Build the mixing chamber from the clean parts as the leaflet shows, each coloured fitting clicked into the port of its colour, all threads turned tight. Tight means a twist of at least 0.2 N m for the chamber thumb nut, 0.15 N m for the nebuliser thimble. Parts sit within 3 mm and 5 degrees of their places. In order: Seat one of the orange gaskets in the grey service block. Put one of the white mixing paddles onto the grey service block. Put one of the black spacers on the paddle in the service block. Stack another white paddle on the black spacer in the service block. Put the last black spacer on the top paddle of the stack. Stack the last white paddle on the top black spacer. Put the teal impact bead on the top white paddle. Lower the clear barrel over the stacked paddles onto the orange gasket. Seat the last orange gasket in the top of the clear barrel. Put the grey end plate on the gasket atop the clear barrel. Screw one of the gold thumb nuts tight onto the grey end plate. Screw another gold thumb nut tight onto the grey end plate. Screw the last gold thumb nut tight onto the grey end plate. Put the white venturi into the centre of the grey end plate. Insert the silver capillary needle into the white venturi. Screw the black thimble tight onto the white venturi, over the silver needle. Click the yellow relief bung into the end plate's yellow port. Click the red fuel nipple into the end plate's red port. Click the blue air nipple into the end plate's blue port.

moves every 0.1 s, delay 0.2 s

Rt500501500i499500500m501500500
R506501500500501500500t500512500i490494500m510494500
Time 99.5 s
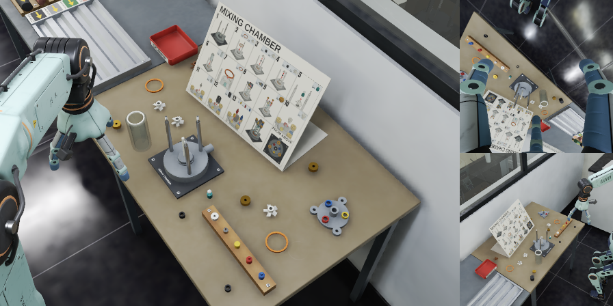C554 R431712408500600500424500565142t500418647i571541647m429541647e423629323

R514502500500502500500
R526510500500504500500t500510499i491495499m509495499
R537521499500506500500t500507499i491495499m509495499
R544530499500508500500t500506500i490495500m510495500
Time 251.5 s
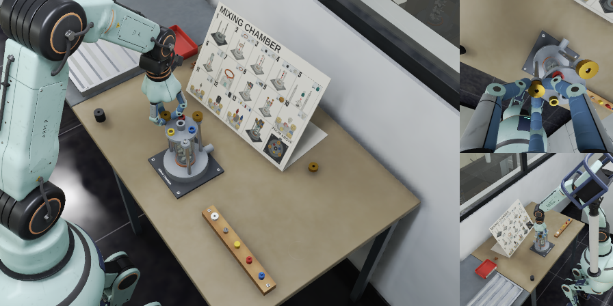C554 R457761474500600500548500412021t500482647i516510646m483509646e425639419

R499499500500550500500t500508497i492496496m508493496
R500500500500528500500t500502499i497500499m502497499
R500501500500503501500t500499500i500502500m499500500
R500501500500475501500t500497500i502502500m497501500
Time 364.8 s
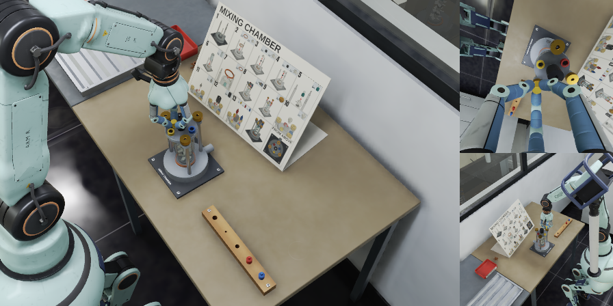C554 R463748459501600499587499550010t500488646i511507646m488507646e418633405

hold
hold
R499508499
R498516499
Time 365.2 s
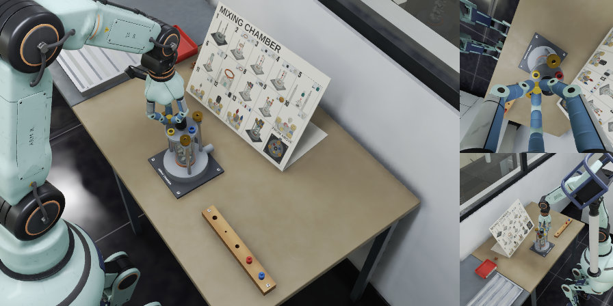C554 R461749463500600500582500557010t500488646i511507646m488507646e419634407

R499517500
R499515500
R499513499
R500510500
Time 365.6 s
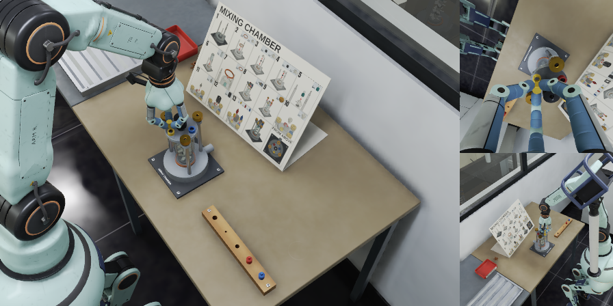C554 R460755463500600500582500557010t500488646i511507646m488507646e421635410

R500505500
hold
hold
R500505500t500510495i487494493m513493493
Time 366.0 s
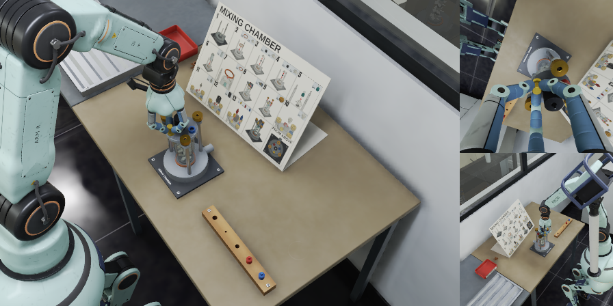C554 R460758462500600500582500557010t500488646i511507645m488506646e422636412

R500508500t500516491i480489487m520488487
R500511500t500519488i476487483m524486483
R500512500
Rt500519489i476486483
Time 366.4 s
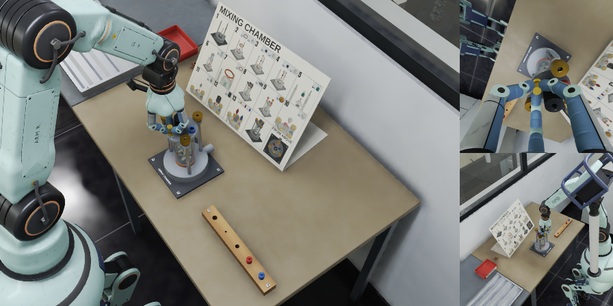C554 R460759462500600500582500557009t500489646i511507645m488506645e423636412

hold
R500507500
hold
R500506500
R500502500
R500498500
hold
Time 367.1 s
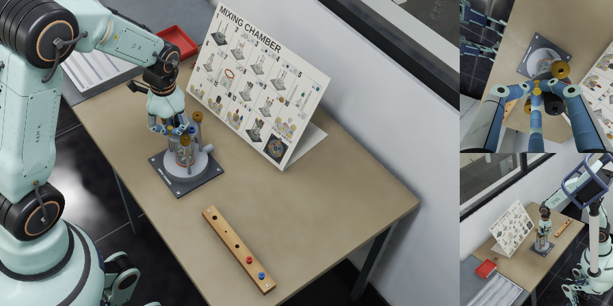C554 R460760463500600500582500557008t500489645i511506645m488506645e423636413

R500499500
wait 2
Rt500510495i487492493m513493493
Rt500501500i499500500m501500500
Rt500498500i502501500m498501500
Rt500496500i503502500m497502500
Rt500497499i502501499
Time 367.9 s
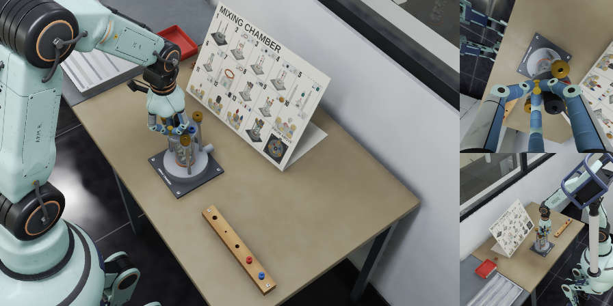C554 R460760463500600500582500557010t500488646i511507646m488506646e423636412

hold
Rt500498500i501500500
Rt500497501i502501501
R500495500m499501500
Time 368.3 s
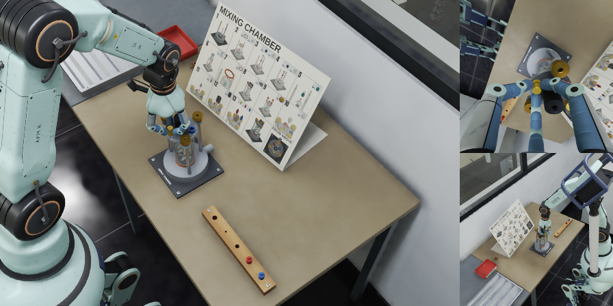C554 R460760463500600500582500557017t500485645i514508645m485508646e423636412

R500486500t500498501m499501501
R500477500
R500472498
R506476490t500497500i503501500m498501500
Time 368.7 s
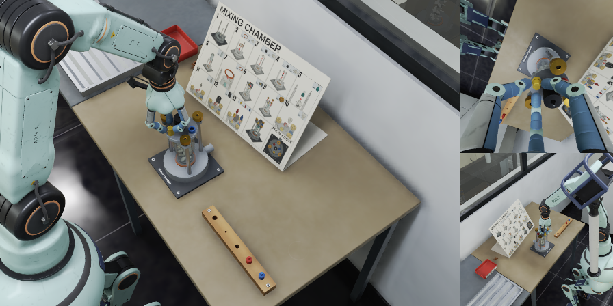C554 R460755463500600500582500557021t500482646i516509646m484509646e422635411

R515485478
R524498465
R531510455m499501500
R533519451
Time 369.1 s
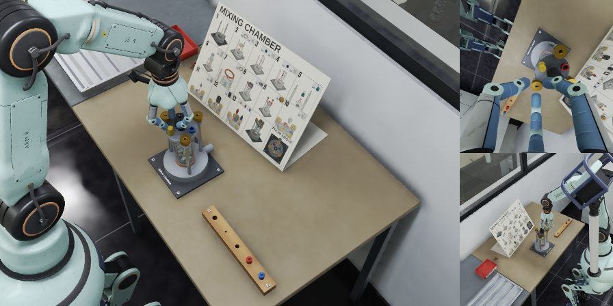C554 R465747456500600501582500557025t500479647i518510646m482510647e417633404

R534524450499500499500
R532526452
R532528451
R532530451
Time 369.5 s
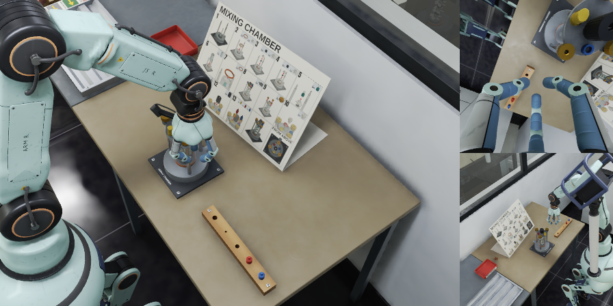C554 R479755435499600501582500557026t500479647i518510646m482511647e422634403

R532532452
R531533453
R530534455
R530535456
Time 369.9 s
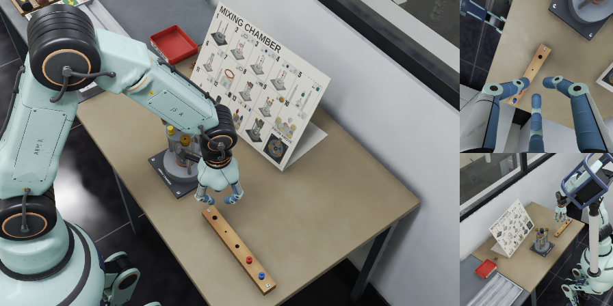C554 R493768414499600501582500557026t500479647i518510646m482511647e435639403

R529537458
R523535465
R515529477
R508520488
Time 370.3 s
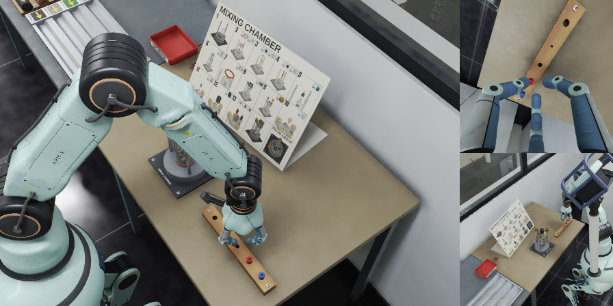C554 R506784395499600500582500557026t500479647i518510646m482511647e453649398

R503509495
hold
hold
hold
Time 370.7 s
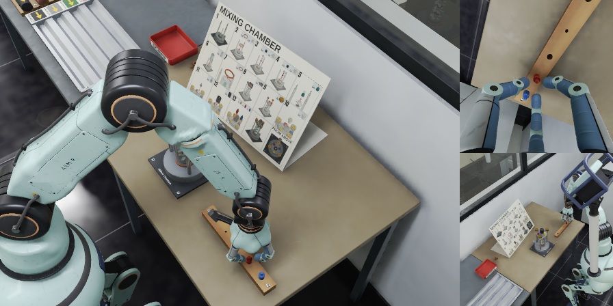C554 R509790390500600500582500557026t500479647i518510646m482511647e461655395

R500508502
R500516502
R500519501
R500517500t500505500i496498500m504497500
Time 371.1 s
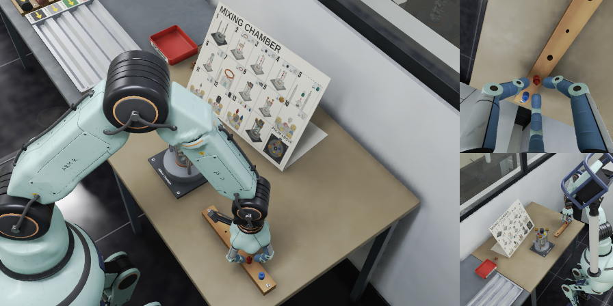C554 R509793391500600500582500557026t500479647i518510646m482511647e462656395

R500510500
R500504500t500505500m505497500
Rt500505500i496498500m505498500
Rt500505500i496498500m505498500
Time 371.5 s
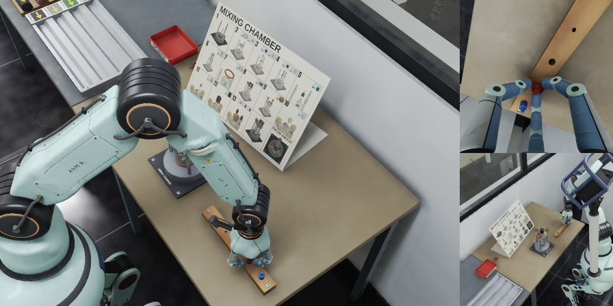C554 R509799391500600500582500557019t500483647i516509646m485508647e466660396

Rt500505500m505497500
Rt500500499i496498500m500499499
Rt500503499i498499499m504497498
Rt500506497i494497496m508495495
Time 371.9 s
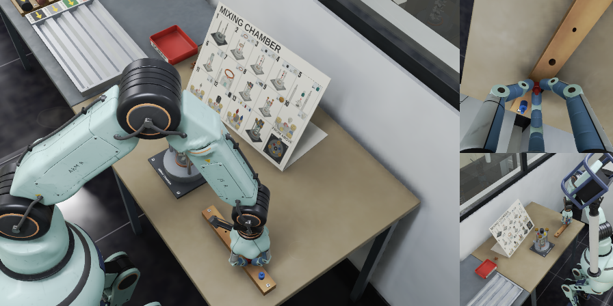C554 R509799391500600500582500557012t500487647i513507647m488507648e466660396

Rt500509496i491495495m512494494
Rt500507496i493496496m509495495
R500499501t500507497
R500494501t500506497
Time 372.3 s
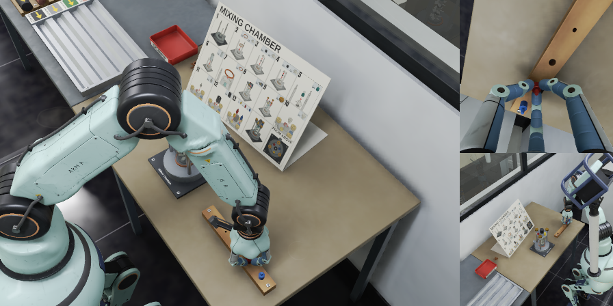C554 R509799391500600500582500557011t500487647i512507646m489507647e466660396

R500489500
R499485501
R498481504
R494473513500501500500
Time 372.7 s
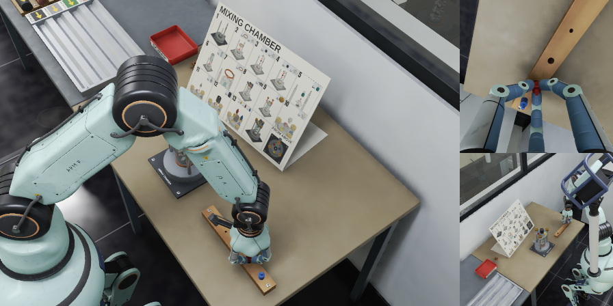C554 R509796391500600500582500557011t500487646i512507646m489507647e465658396

R489464523
R483459533
R480459540500501501500t500508497i492495496m510493495
R478461544501502501500t500509496i491495495m511492494
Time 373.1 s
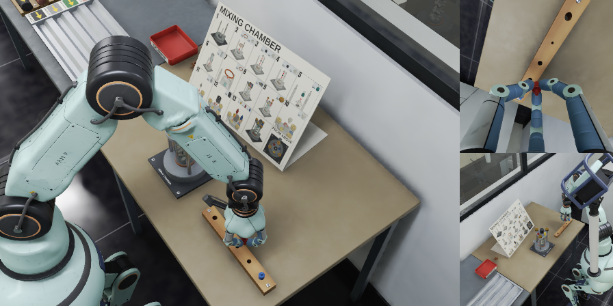C554 R505782398501600500583500556011t500487646i512507646m489507647e455650398

R478462547i490494495
R477465547500501501500
R476467549500502501500
R476469550
